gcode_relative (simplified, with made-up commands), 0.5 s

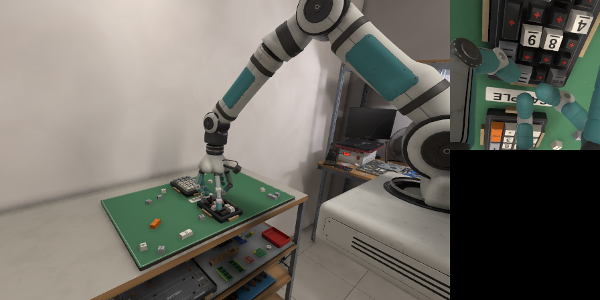R 578 169 42, -2 6 -100, 64 77 3, 23, tips 0 -20 133, 102 -33 138, 11 16 133, -11 15 133, -102 -34 138. Base. Camera -27 583 415, 76 -58 -27, -60 -80 4

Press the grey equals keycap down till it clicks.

G91 G1 X7.7 Y9.2 Z-9.4 A2.0 B-4.9 C-0.4 S22.4
M100 (thumb) 0.0 1.2 0.0
M100 (index) 8.9 -2.6 -7.0
M100 (little) -8.9 -2.3 -6.6
